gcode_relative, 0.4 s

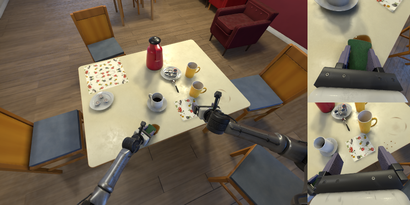R 448 -397 968, 73 -30 -61, -38 -93 0, 94. L 491 -93 769, 41 -71 -57, -87 -49 0, 44. Base. Head -21 59. Camera 224 -24 1572, 49 -19 -85, -36 -93 0

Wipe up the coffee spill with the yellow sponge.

T2 G91 G1 X0.4 Y-39.8 Z-0.1 A0.0 B0.0 C0.0 S39.9
